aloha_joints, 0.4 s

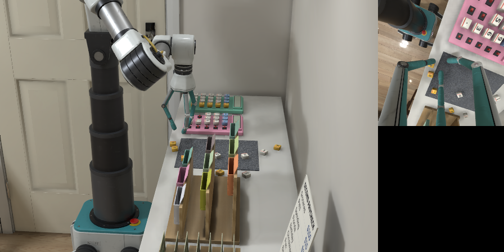R joints 46 47 -96 137 43 -86 100, 283 -105 57, -4 1 -100, 99 -14 -4, 35, tips 0 -24 200, 22 13 201, -20 12 200. Torso joints 487. Base. Camera 465 -1842 853, -8 91 -41, 100 9 0
[0.794, 0.827, -1.675, 2.387, 0.751, -1.501, 1.752, 0.20, 0.000, -0.024, 0.200, 0.022, 0.013, 0.201, -0.020, 0.012, 0.200, 0.487, 0.000, 0.000, 0.000]

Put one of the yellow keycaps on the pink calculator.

[0.731, 1.018, -1.719, 2.405, 0.623, -1.352, 1.635, 0.19, 0.000, -0.024, 0.200, 0.021, 0.012, 0.199, -0.020, 0.012, 0.200, 0.487, 0.000, 0.000, 0.000]
